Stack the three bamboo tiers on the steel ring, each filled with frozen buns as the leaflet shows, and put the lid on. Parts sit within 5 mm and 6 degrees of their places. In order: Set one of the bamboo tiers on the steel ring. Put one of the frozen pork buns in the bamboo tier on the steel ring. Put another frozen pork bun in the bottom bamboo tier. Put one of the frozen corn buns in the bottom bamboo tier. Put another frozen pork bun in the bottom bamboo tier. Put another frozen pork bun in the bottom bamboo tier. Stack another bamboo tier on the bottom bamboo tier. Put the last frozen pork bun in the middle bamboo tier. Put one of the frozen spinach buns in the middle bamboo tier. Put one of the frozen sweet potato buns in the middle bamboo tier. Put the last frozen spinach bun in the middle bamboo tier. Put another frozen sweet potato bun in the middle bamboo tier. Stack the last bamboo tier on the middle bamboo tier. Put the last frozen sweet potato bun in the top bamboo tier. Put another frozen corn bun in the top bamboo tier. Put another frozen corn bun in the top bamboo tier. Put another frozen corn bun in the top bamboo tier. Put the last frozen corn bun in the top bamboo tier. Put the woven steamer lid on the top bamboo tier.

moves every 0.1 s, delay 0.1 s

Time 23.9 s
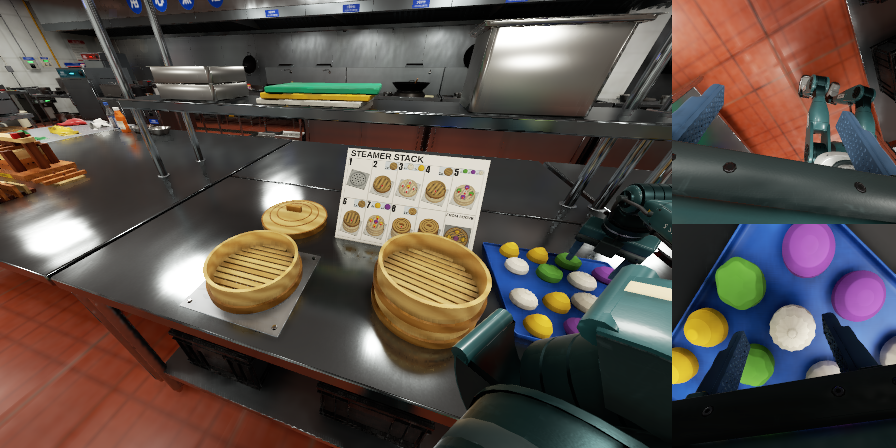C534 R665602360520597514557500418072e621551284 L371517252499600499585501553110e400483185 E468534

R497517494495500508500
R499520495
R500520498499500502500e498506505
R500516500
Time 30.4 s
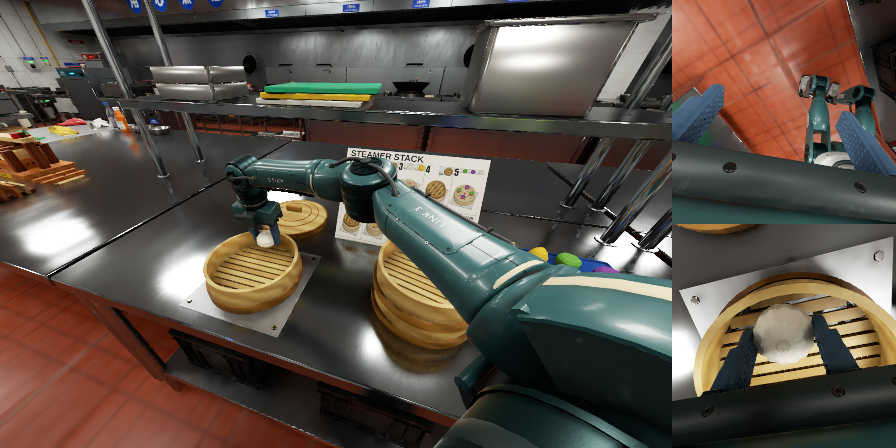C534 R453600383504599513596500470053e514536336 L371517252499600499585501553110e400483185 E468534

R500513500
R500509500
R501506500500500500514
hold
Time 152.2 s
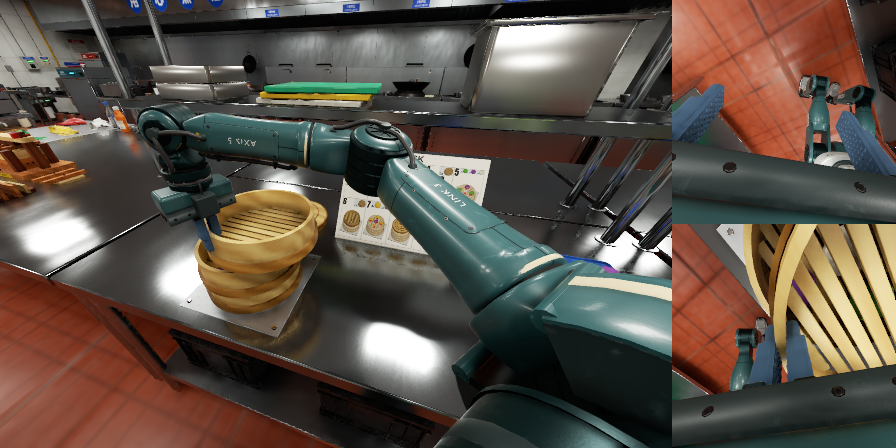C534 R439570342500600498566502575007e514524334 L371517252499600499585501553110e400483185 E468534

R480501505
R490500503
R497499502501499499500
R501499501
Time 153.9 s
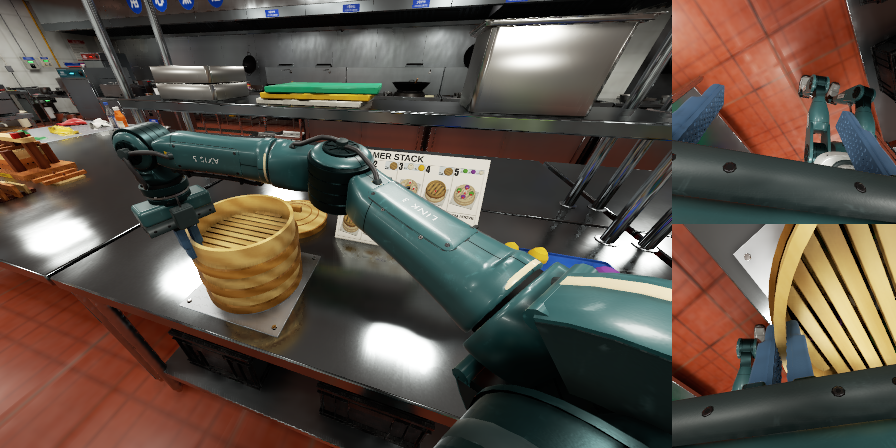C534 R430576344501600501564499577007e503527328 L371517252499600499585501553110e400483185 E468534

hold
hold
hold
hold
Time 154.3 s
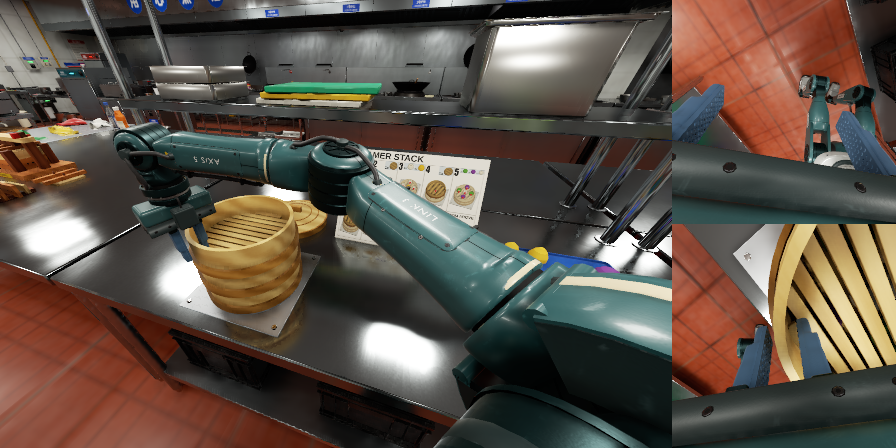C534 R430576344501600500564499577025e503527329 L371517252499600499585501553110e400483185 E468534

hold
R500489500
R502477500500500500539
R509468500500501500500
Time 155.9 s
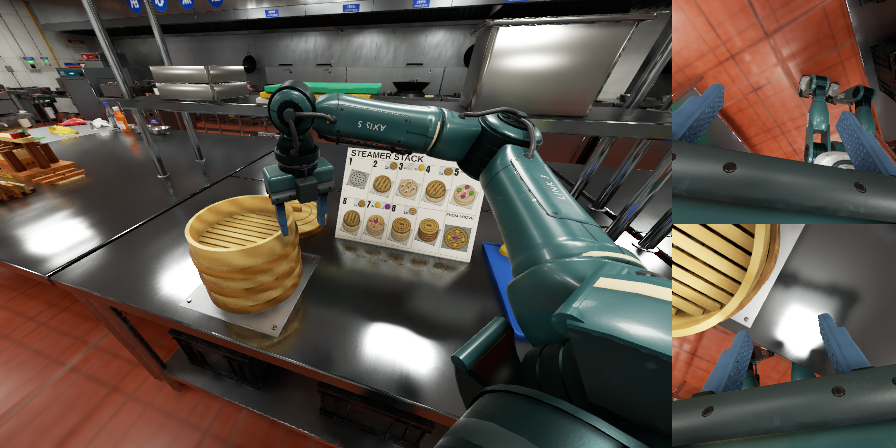C534 R488563348497600509591499542065e561521340 L371517252499600499585501553110e400483185 E468534

R558505505502511500500
R558506504502511500500
R557507504502513499500
R558508505503514499500
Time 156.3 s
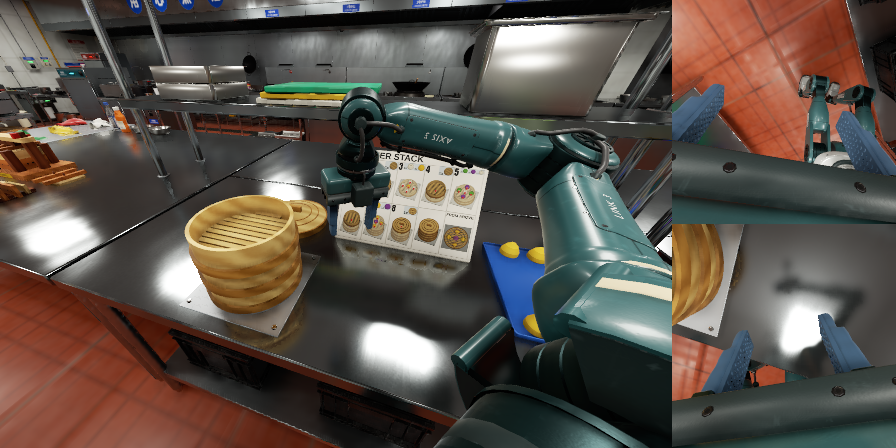C534 R512565350498599513596499526065e583526333 L371517252499600499585501553110e400483185 E468534

R557509505503515498500
R556511505503514498500
R556512505502513498500
R557511504502513498500
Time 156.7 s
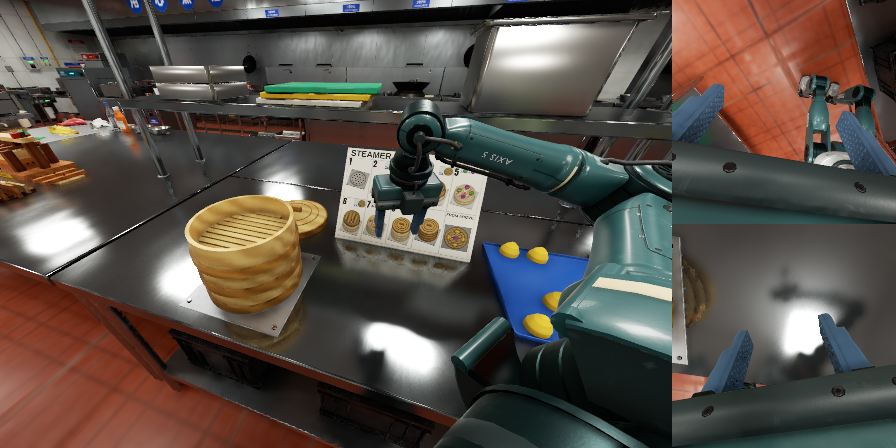C534 R536569352503598517600496506065e601533321 L371517252499600499585501553110e400483185 E468534

R557511504503513499500
R556512504503512499500
R556512505503512498500e521516461
R556511505502512498500e517516464
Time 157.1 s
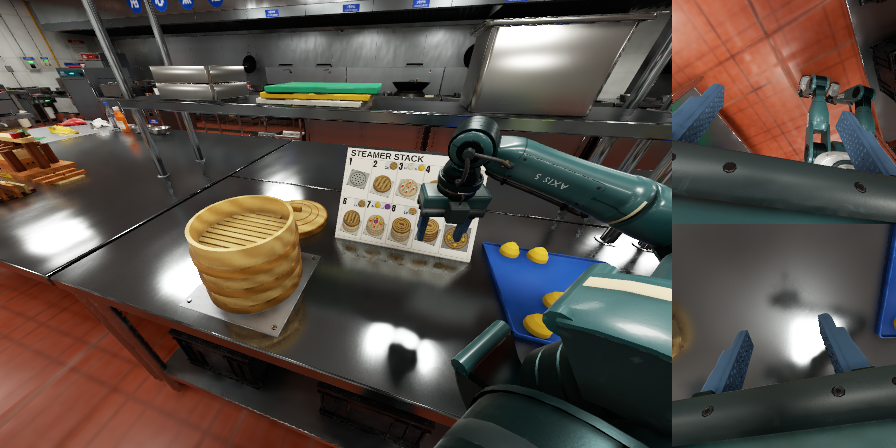C534 R557573353507598520599495490065e614539304 L371517252499600499585501553110e400483185 E468534

R556511505502513499500e514515465
R557512504503513499500e512512464
R557512504503512498500e510510466
R556512504503512498500e507508470
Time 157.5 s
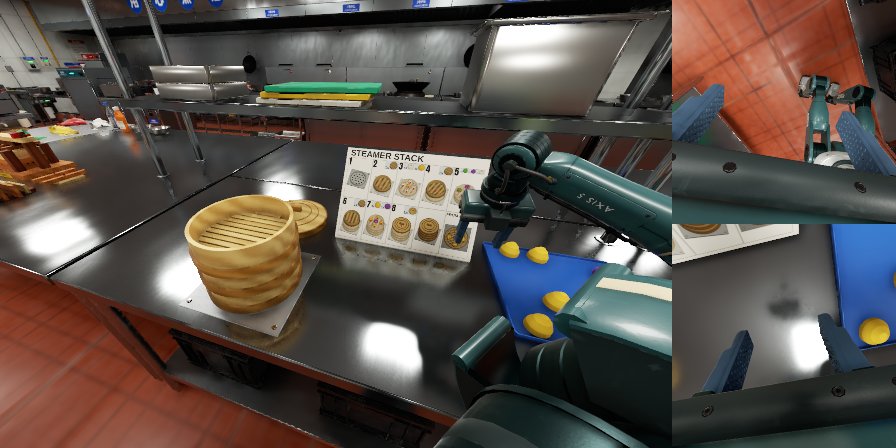C534 R584578355513597522595494469065e621545289 L371516252499600499585501553110e400483185 E468534

R556512504503512498500e504507476
R557511504503513499500e503504479
R557511504503513499500e502503483
R556511504503512498500e501504487
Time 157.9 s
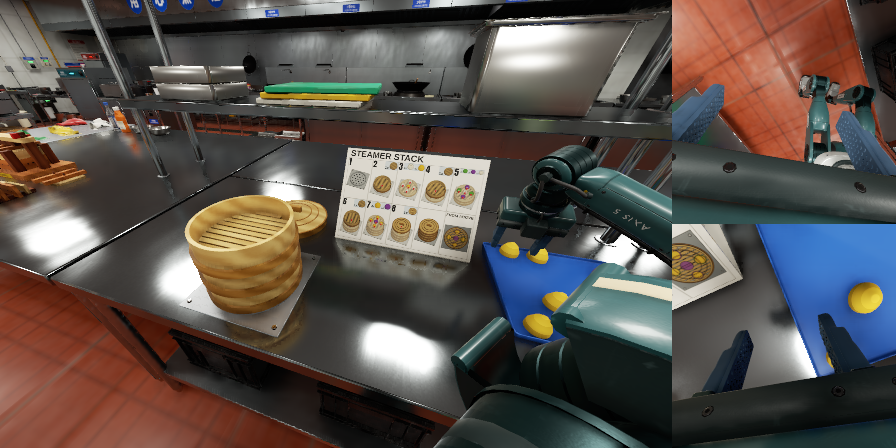C534 R605583357518596522589494455065e623548277 L371517252499600499585501553110e400483185 E468534

R556512504503512498500e501504488
R556512504503512499500e501501492
R556511504503512499500e500502497
R557510505503513498500e500500502
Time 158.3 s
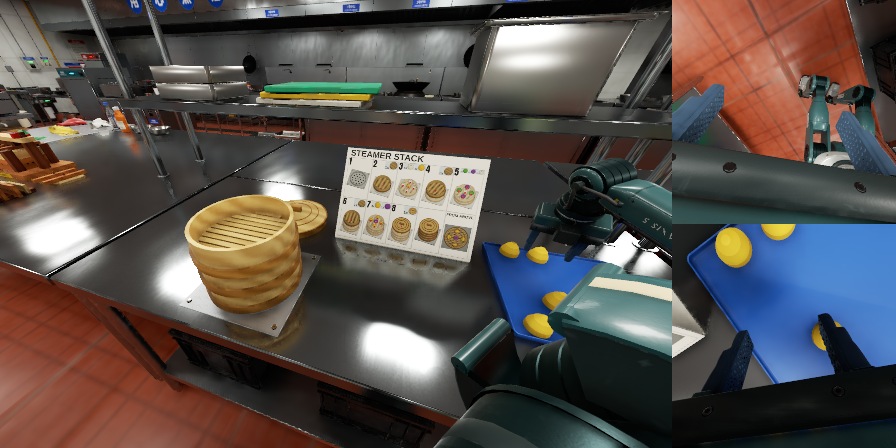C534 R628588358524595522580494440065e623549273 L371516252499600500585501553110e400483185 E468534

R556511505503513498500e499500505
R556511504503512498500e499500509
R557511505504512498500e499498513
R556511505503512498500e498497519
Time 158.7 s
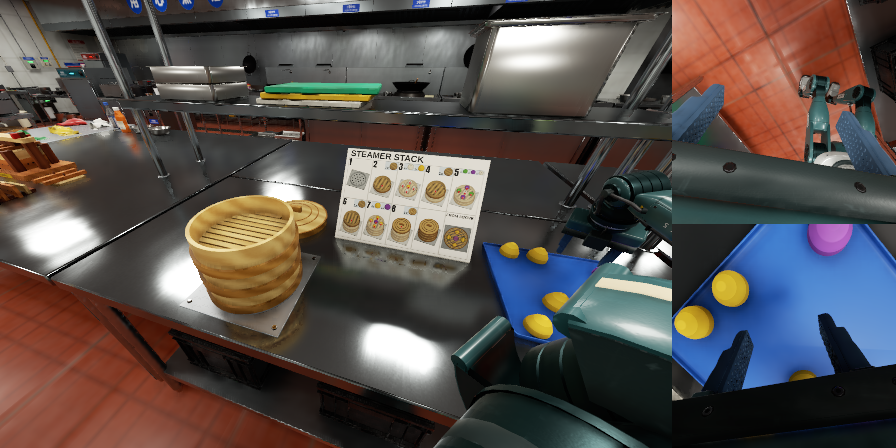C534 R655593360530593521566496425065e623550275 L371517252499600499585501553110e400482185 E468534

R555511505503512498500e496499524
R550510505503512499500
R543508504503510499500
R532505504502507499500
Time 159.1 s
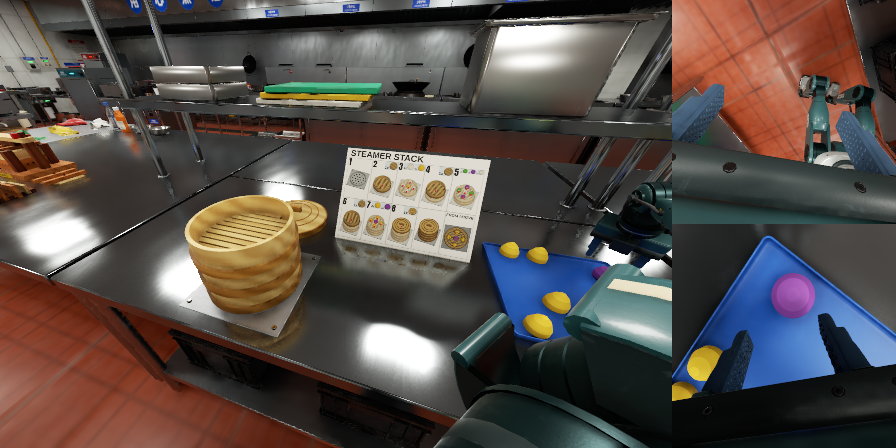C534 R677598361535592518552498414065e622549284 L371517252499600499585501553110e399483185 E468534

R522503504502505499500
R511501504
R503500502501501499500
hold
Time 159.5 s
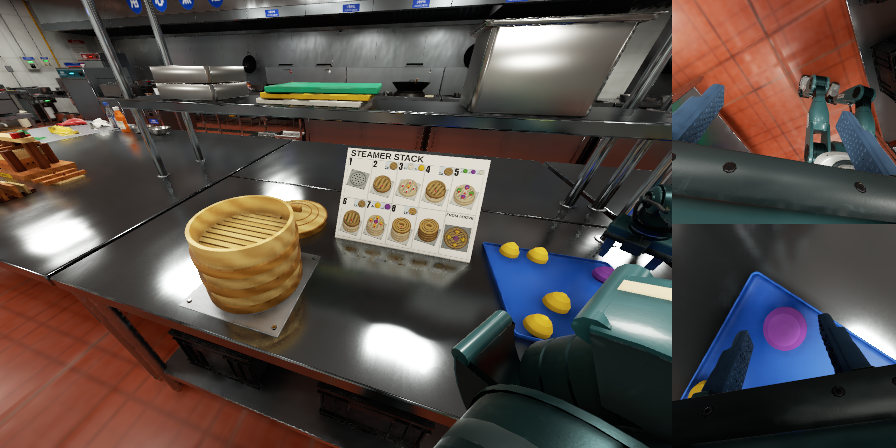C534 R686599362536591518546499411065e619547292 L371517252499600499585501553110e400483185 E468534

hold
R500505501500503500500
R500511502500506500500
R499517503500508500500
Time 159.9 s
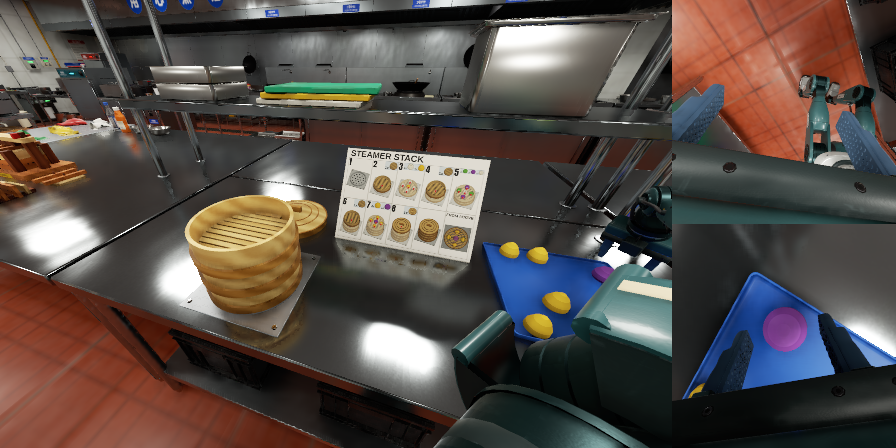C534 R686601362537591517544499410065e619547293 L371517252499600499585501553110e400483185 E468534

R499521502500509500500
R500522501500506500500
R500520501
R500516500
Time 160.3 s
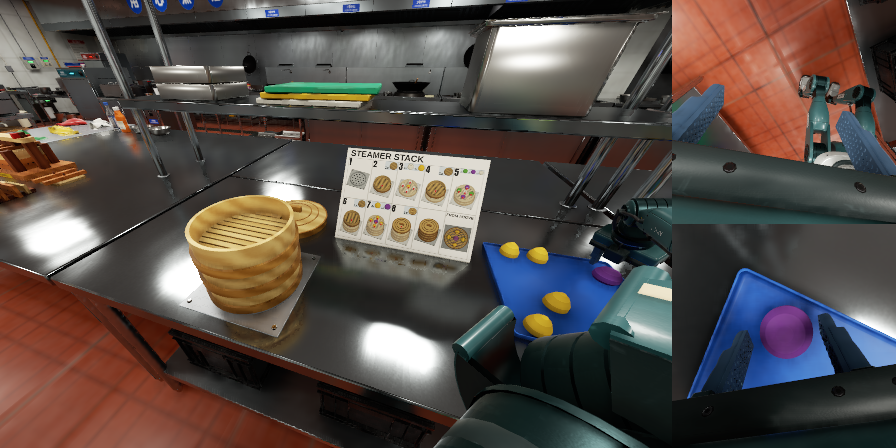C534 R685609362539591513535499406065e617547297 L371517252499600499585501553110e400483185 E468534

R500511500501500500460
R500506500501500500460e500506499
R500503500500500500460
R499502500500500500460
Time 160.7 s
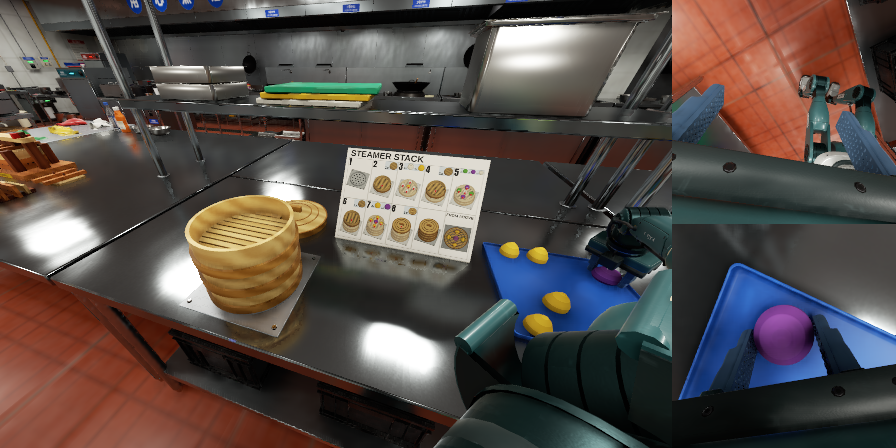C534 R685613363539591514535500406054e617549298 L371517252499600499585501553110e400483185 E468534

R500502500499500500490
R500502499500500500490
R500502499500500500490
hold
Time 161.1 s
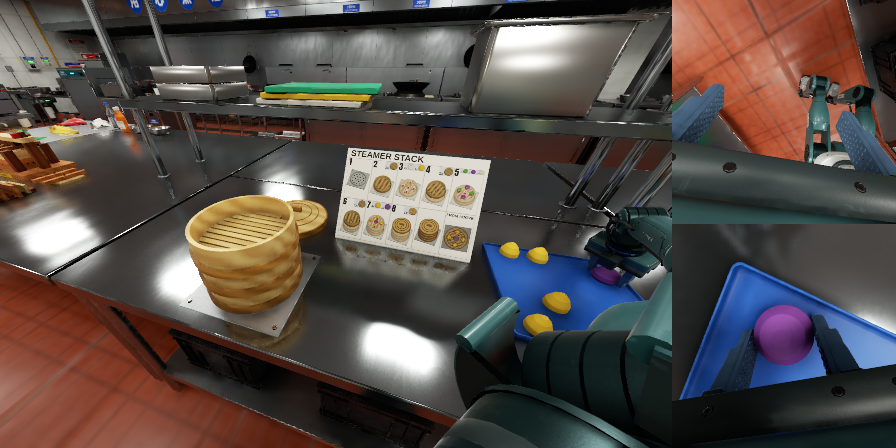C534 R685613363539591514535499406053e617549298 L371517252499600499585501553110e400483185 E468534

hold
hold
R500490499
R498479499499500501500
R489469501e506496484
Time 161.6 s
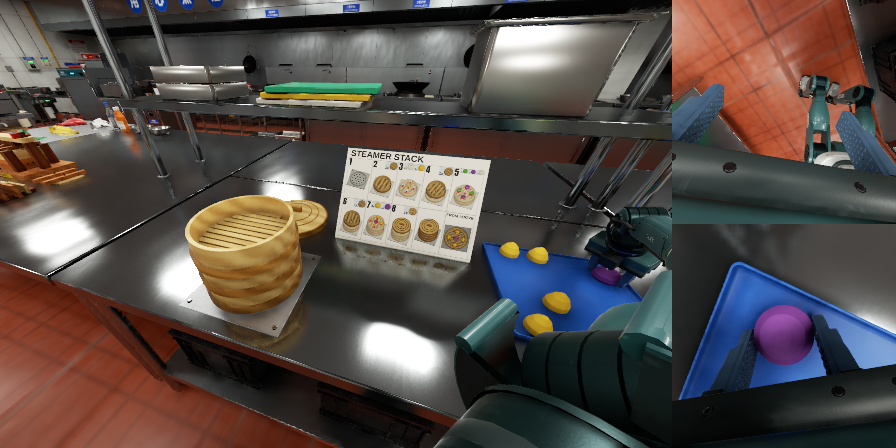C534 R685612362539591514535499406053e617549297 L371517252499600499585501553110e400483185 E468534

R477465501500499500500e510500476
R463469502500498500500e510503472
R451479502500498500500e508504473
R443486503500497500500e506504479
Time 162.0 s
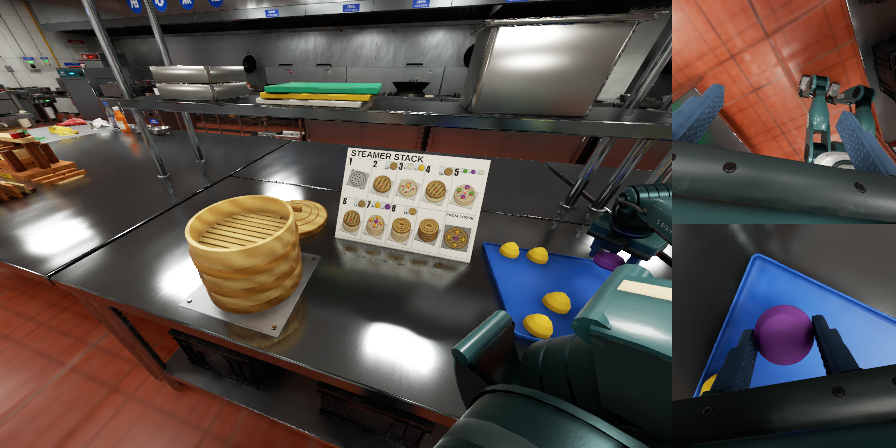C534 R679600363539591514536499407053e620548289 L371517252499600499585501553110e400483185 E468534

R442488502500497500500e504502484
R442489502499497501500e502501491
R441489503499497501500e500502498
R441489503
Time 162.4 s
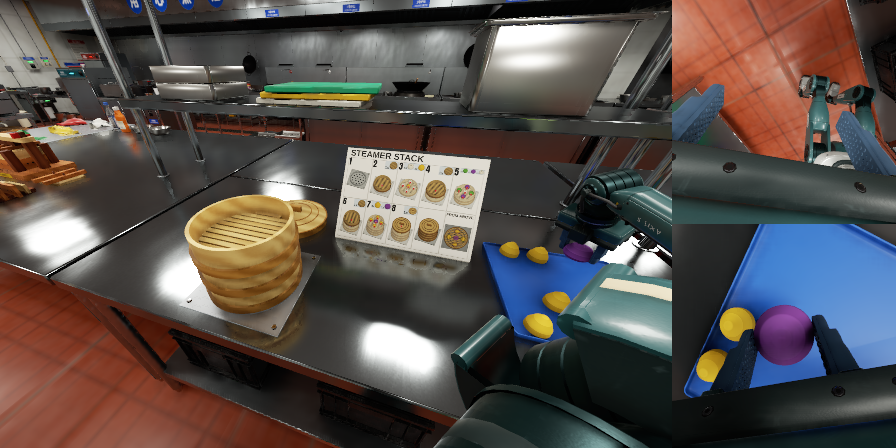C534 R653593364539591516540499408053e622549281 L371516252499600499585501553110e400482185 E468534

R440488503500497500500
R441488503500497501500
R441488503500497501500e497498514
R441488503499497501500e495498520
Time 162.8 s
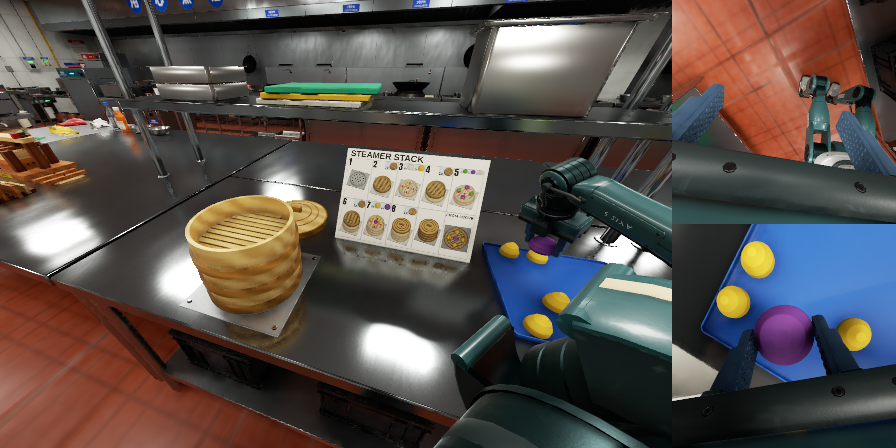C534 R629588365538591518543499410053e622548283 L371517252499600499585501553110e400483185 E468534

R441488503499497500500e494495523
R441488503500497500500e493491525
R441488503500497501500e490489529
R442488503499497501500e488488531
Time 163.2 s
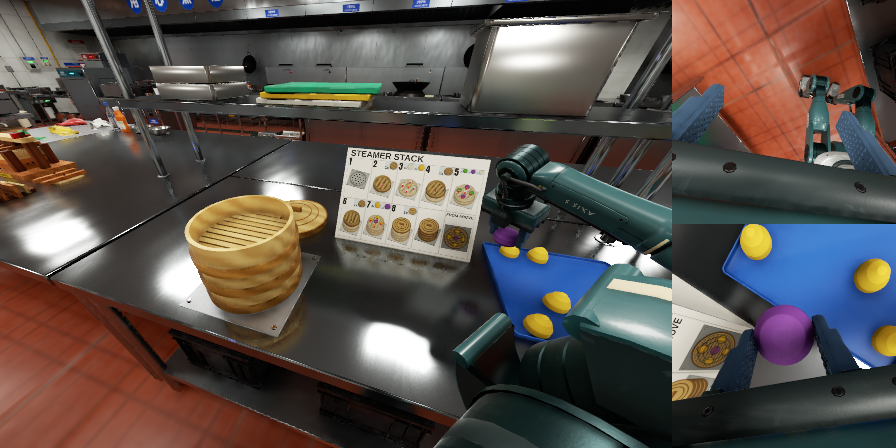C534 R604583367537591519547499412053e620546292 L371516252499600499585501553110e400483185 E468534

R441488503499497500500
R442488503500497500500
R442488502500497500500
R443488502500497501500
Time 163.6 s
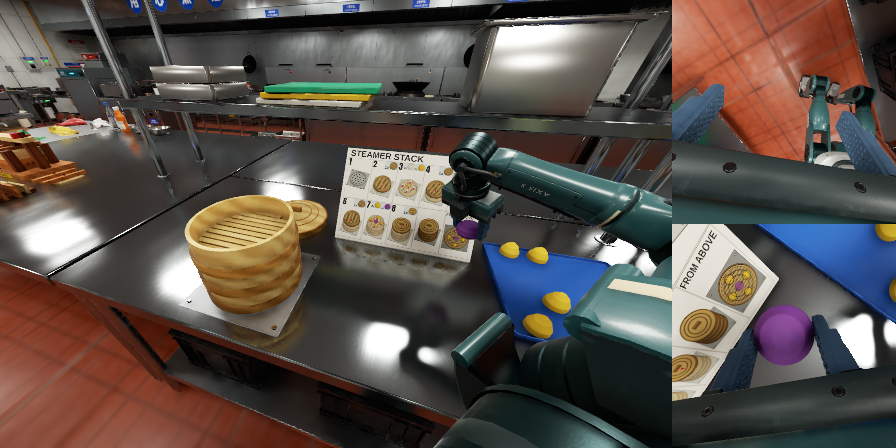C534 R580578368536591520551499414053e613540306 L371517252499600499585501553110e400483185 E468534

R443488503
R443487503500497500500e466479535
R443487503500497500500e464477532
R443487503500497500500e460478530
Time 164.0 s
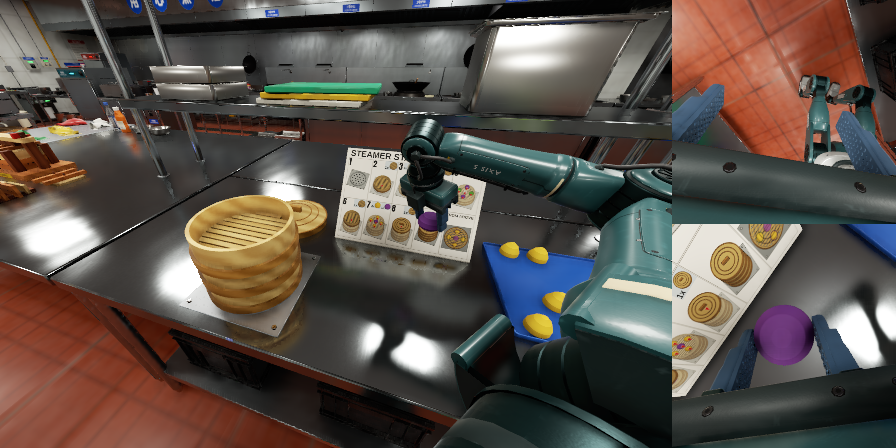C534 R559573369535591521553499415053e601532321 L371517252499600499585501553110e400483185 E468534

R442488503500497500500e456479528
R442488503500497501500e455480524
R442487502500497501500e452471518
R442487502500497501500e450469513
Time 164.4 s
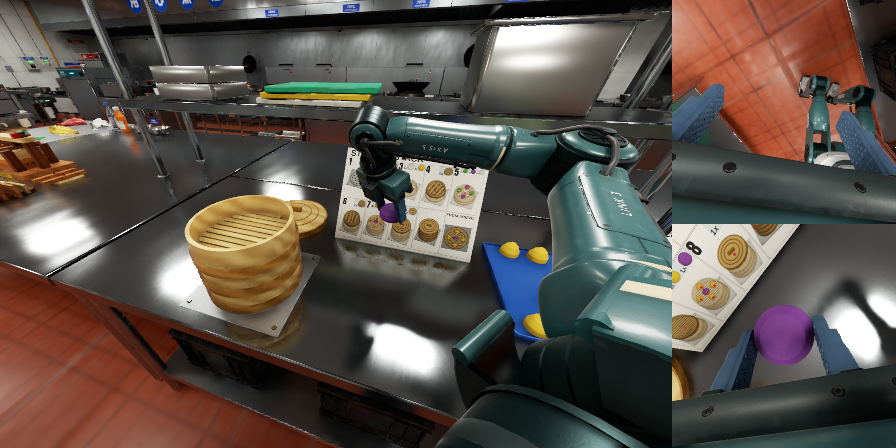C534 R532568371534591523557499418053e584523333 L371517252499600499585501553110e400483185 E468534

R442487503501497500500e447468508
R442489502501496500500e446476506
R443490501500495501500e448484504
R441493498500496501500
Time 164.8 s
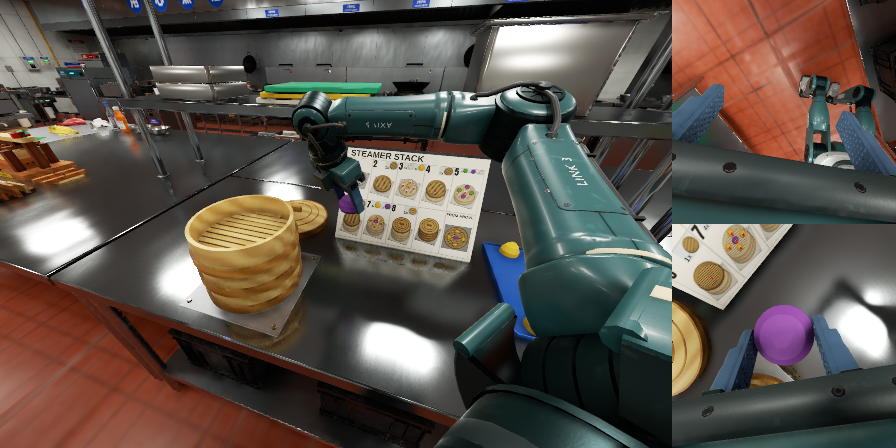C534 R508562372534591525561499421053e562511337 L371516252499600499585501553110e400483185 E468534

R441495497500497500500
R440498495501498500500
R442499494501498501500
R442501493501497501500
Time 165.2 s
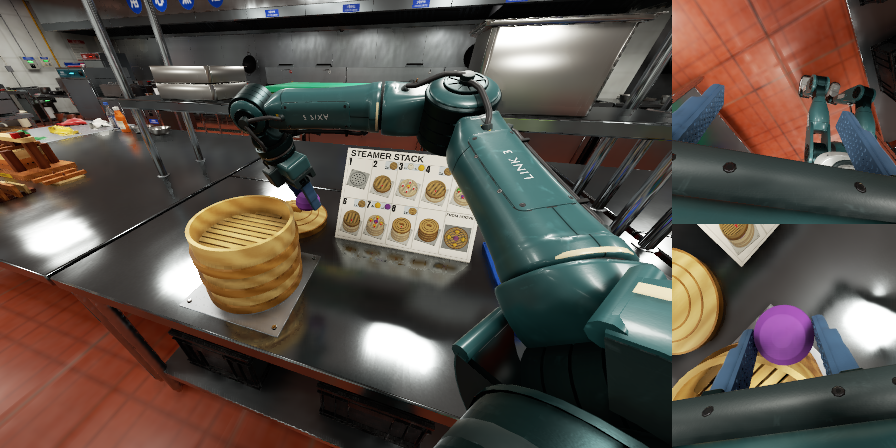C534 R483561371532591526564499423053e538509337 L371517252499600499585501553110e400483185 E468534

R443503492500497500500
R447505491500497500500
R453505491
R465504493501498501500
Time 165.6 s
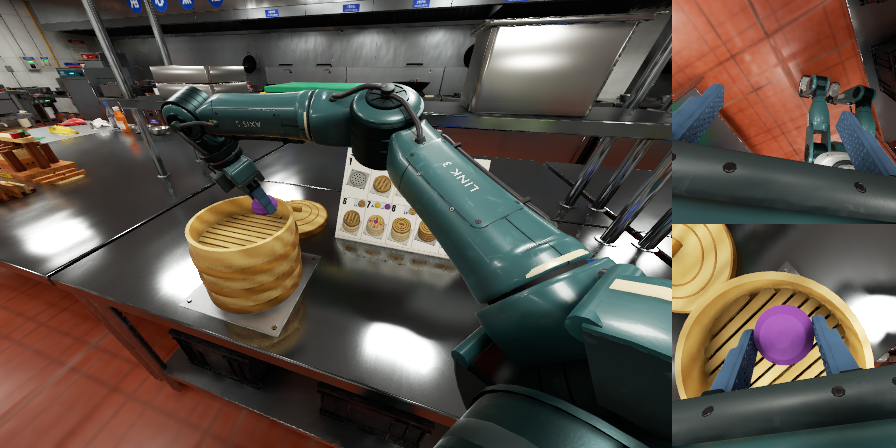C534 R462561368532591527566499425053e514513331 L371517252499600499585501553110e400483185 E468534

R477503496
R488501499
R496500500500499500500
hold
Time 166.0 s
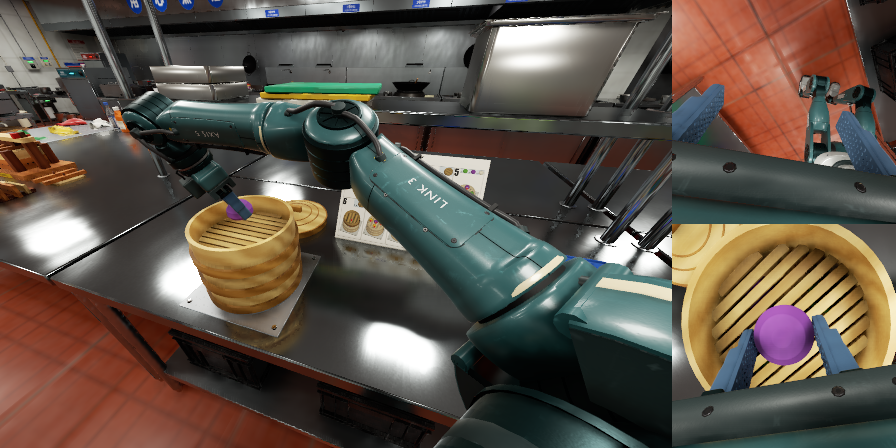C534 R449563365530591528568500427053e503516325 L371517252499600499585501553110e400483185 E468534

hold
hold
hold
R500509501
R500518502501501500500
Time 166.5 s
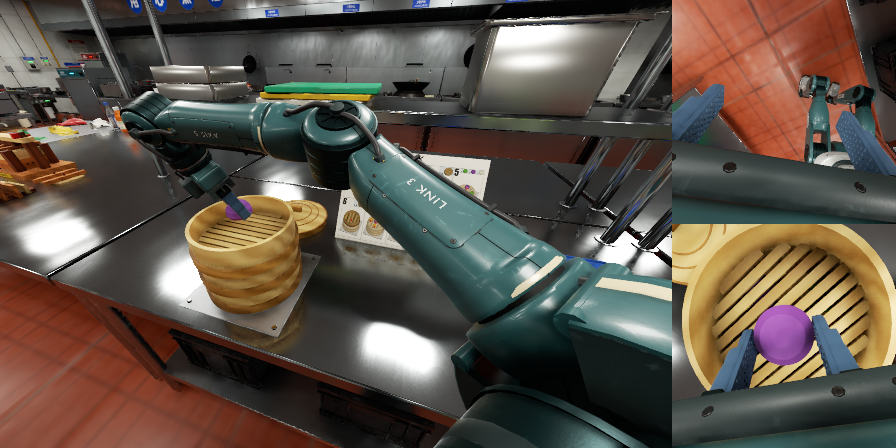C534 R448563365530591528569500427053e503516325 L371517252499600499585501553110e400483185 E468534

R500526501
R500526500
R500522500
R500515500
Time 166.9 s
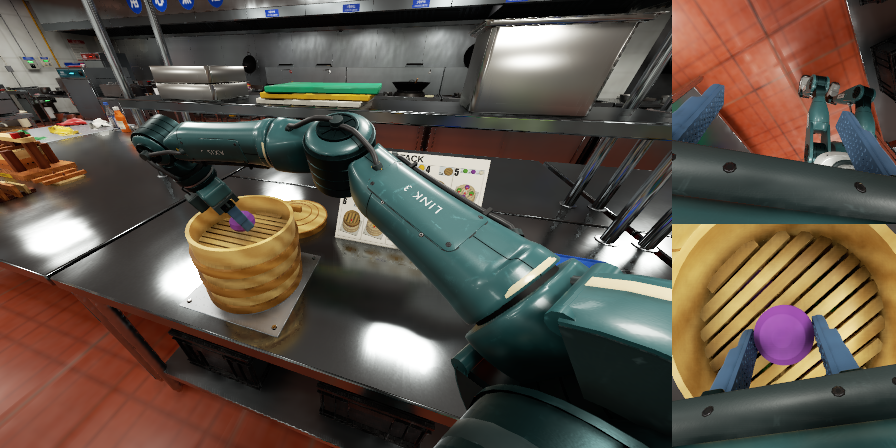C534 R448572365530591528568500427053e503520327 L371517252499600499585501553110e400483185 E468534

R500510500
R500508500500500500514
hold
hold
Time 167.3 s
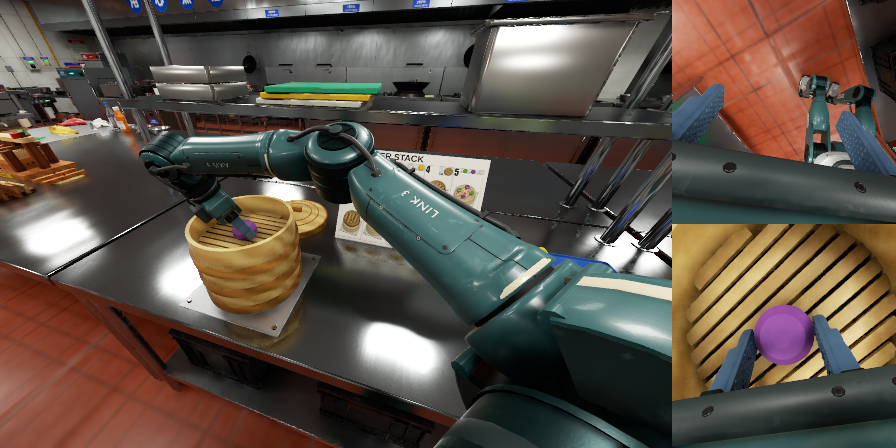C534 R448577365530591528568500427059e503522328 L371517252499600499585501553110e400483185 E468534

hold
hold
R500500500
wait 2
R500489500
R502476500
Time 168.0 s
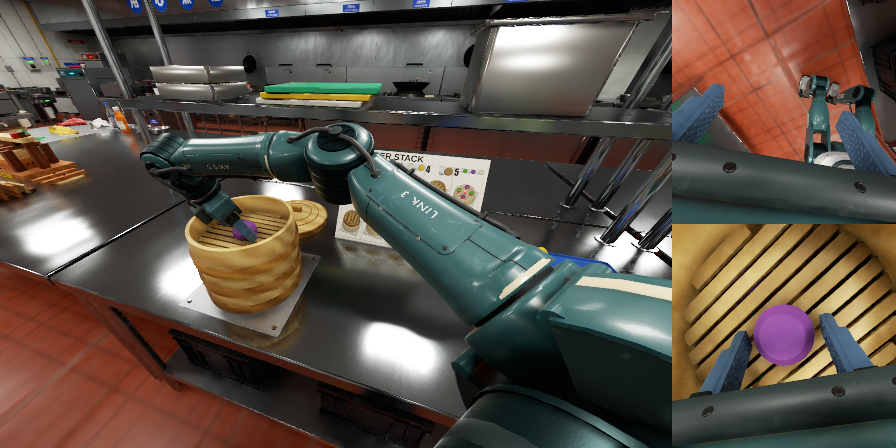C534 R448578365530591528568500427067e503522328 L371517252499600499585501553110e400483185 E468534

R508464498500499500500
R518462496499499501500
R533474493497497502500
R546489490496496503500
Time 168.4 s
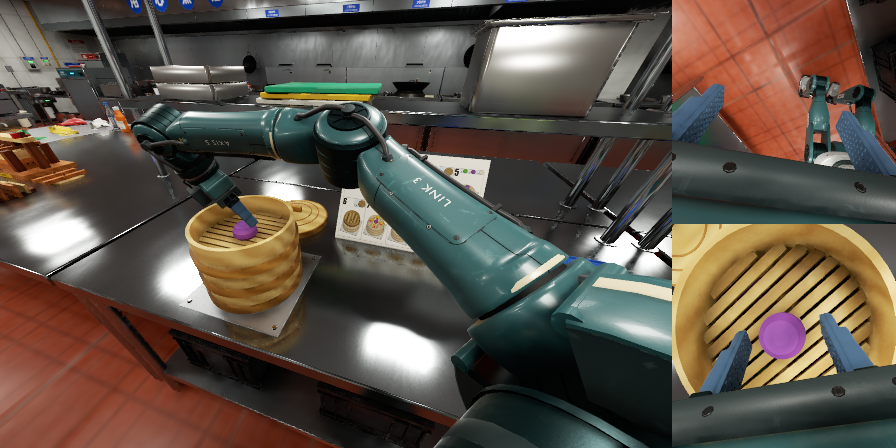C534 R452565365530591529569500427067e508515329 L371517252499600499585501553110e400483185 E468534

R554499488495495503500e568486520
R556501487495495504500e568491515
R556502487496495503500
R557504487496496503500
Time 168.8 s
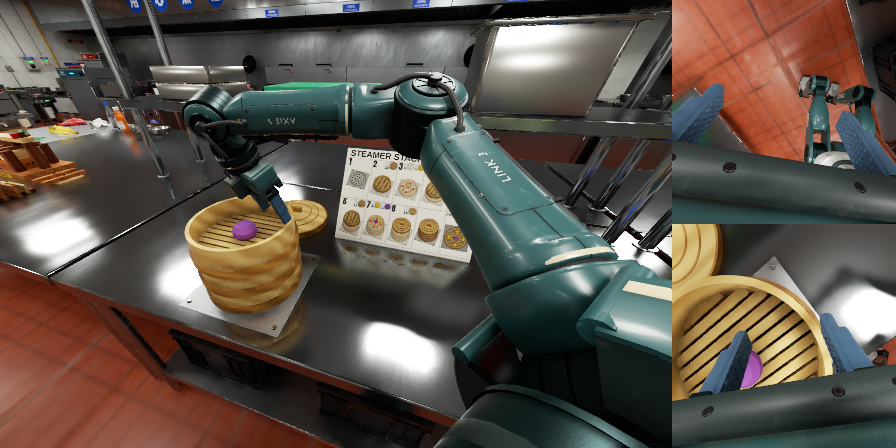C534 R472562360523594525574500433067e534509337 L371517252499600499585501553110e400483185 E468534

R556507488495496503500
R556508488495496503500
R555510487495496502500
R555512487495495502500
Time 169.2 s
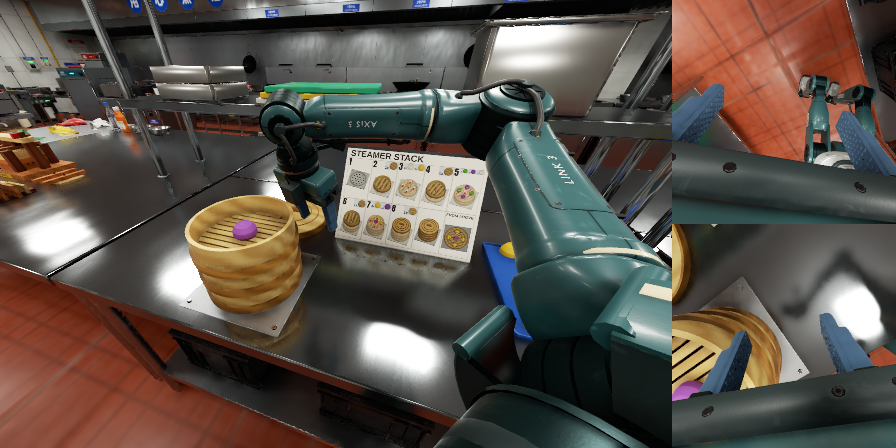C534 R495564355516596522578501437067e561512337 L371517252499600499585501553110e400483185 E468534

R555514487494494502500
R555515487493494503500
R554516487493495502500
R554518487494495502500
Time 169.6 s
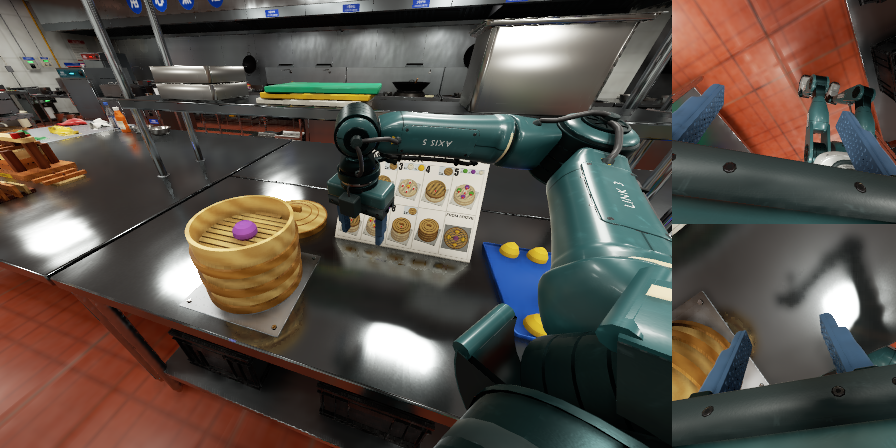C534 R518569349511598516583500444067e586521330 L371517252499600499585501553110e400483185 E468534

R553519488495495502500
R553518488495495502500
R554518487495495502500
R554517487495495502500
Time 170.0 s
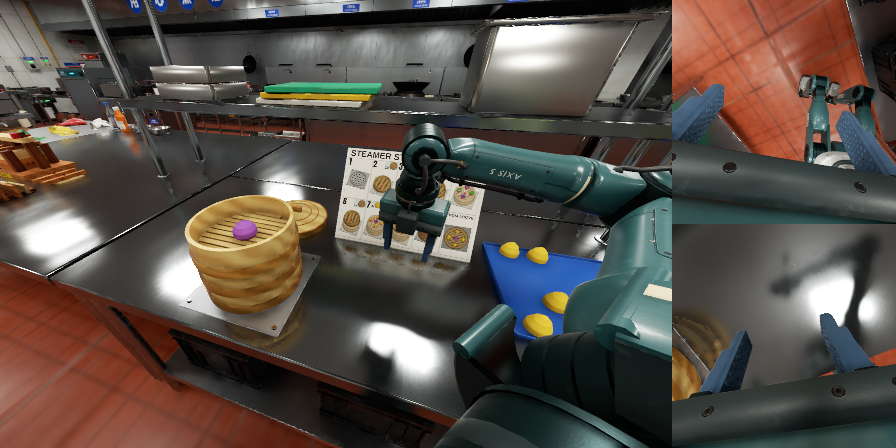C534 R540577344506599509587499450067e607535315 L371517252499600499585501553110e400483185 E468534

R553517488495496502500e527534449
R552518488495496502500e520531449
R552518488495495502500e517518448
R553517488495495502500e514502449
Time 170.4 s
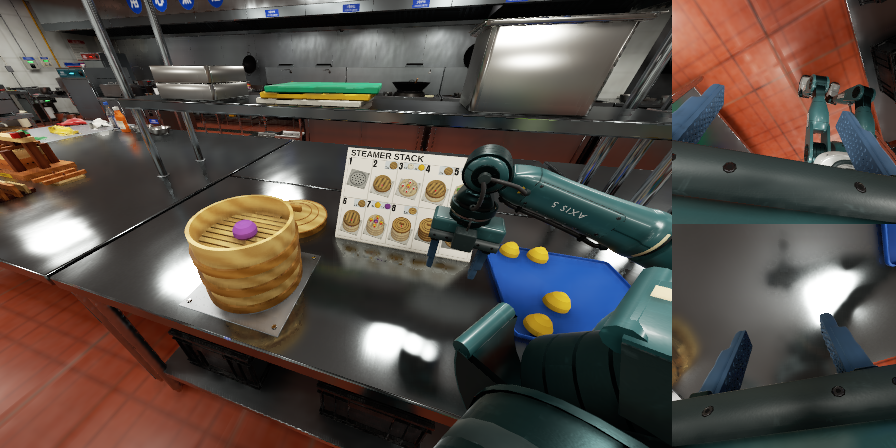C534 R560583339503600503590499455067e619548293 L371516252499600500585501553110e400482185 E468534

R554517487495495501500e512490451
R554517487495495502500e508486455
R554517488495495502500e505484462
R552516489496495502500e502487470
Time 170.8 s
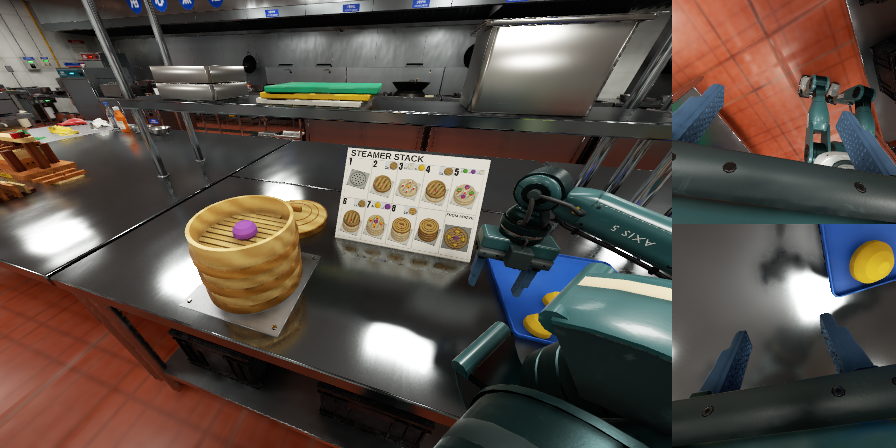C534 R585591333499600494593499463067e624547272 L371517252499600499585501553110e400483185 E468534

R549515489496496501500
R544514489497496501500
R532511492497497501500
R522507495498498501500
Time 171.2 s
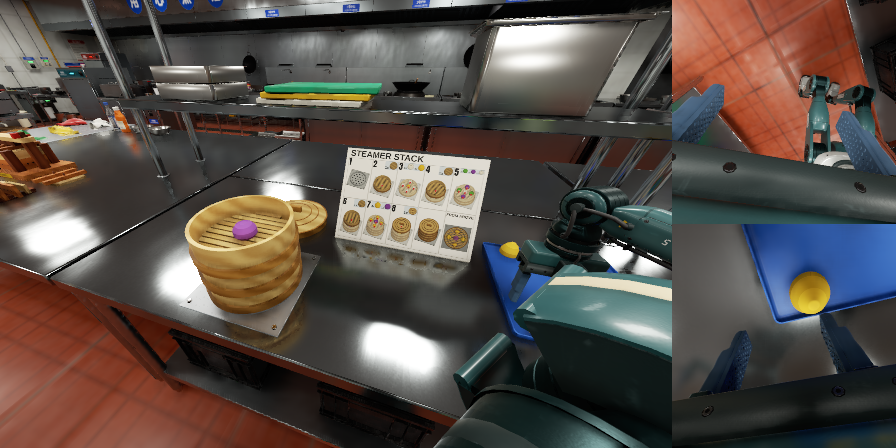C534 R606597328497599488595499469067e624543261 L371517252499600499585501553110e400483185 E468534

R511504498
hold
hold
hold
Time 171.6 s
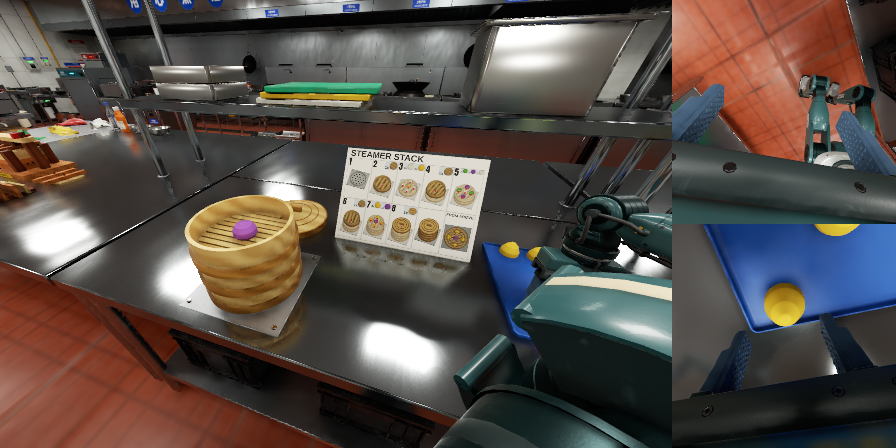C534 R612600327496599487596500471067e624543260 L371517252499600499585501553110e400483185 E468534

R500505500503500498500
R501511500506500497500e499505487
R501517499509500497500e497510484
R501520500510500497500
